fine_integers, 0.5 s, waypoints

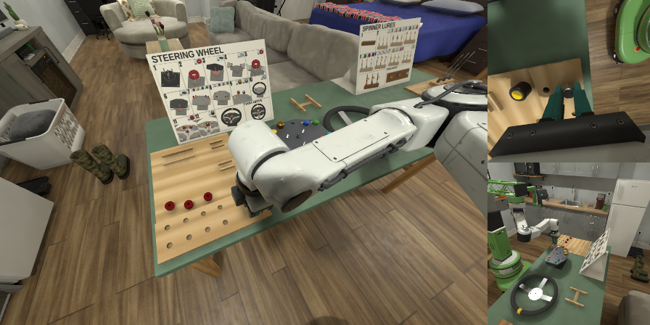R 667 79 35, 0 0 -100, -100 0 0, 22. Base. Camera 512 166 446, 58 -24 -78, -39 -92 0
66659,7863,3495,22253,-22155,24,2193,0,0,0

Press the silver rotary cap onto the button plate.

71028,2683,11214,22248,-22148,18,1268,-6,-2,-1
